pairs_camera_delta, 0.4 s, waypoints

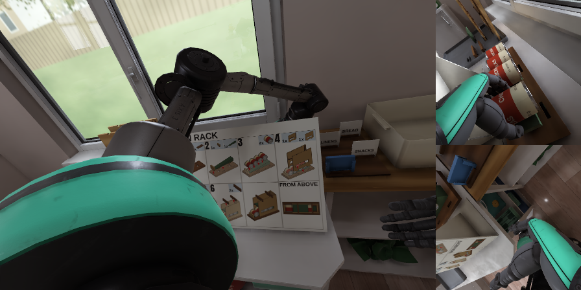R 348 140 369, -87 24 44, 49 53 69, 96, tips 15 -12 123, 21 106 124, 4 106 125, -13 107 122, -28 104 102. L 226 3 676, 32 69 65, 93 -7 -37, 74, tips 15 -2 124, 21 -90 125, 4 -90 125, -13 -91 122, -27 -90 109. Base. Head 63 27. Camera 521, -25 -80 -54

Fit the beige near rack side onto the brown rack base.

R: position x=+0 y=+0 z=+0 thumb thumb_x=+0 thumb_y=+0 thumb_z=+0 | L: position x=-2 y=-34 z=+0 rotation rx=+0.1 ry=+0.0 rz=+0.0 grip=-1 thumb thumb_x=+0 thumb_y=+0 thumb_z=+0 index index_x=+0 index_y=+0 index_z=+0 middle middle_x=+0 middle_y=+1 middle_z=+0 ring ring_x=+0 ring_y=+0 ring_z=+0 little little_x=+0 little_y=-2 little_z=+0 | base forward=+0 left=+0 turn_left=+0.0
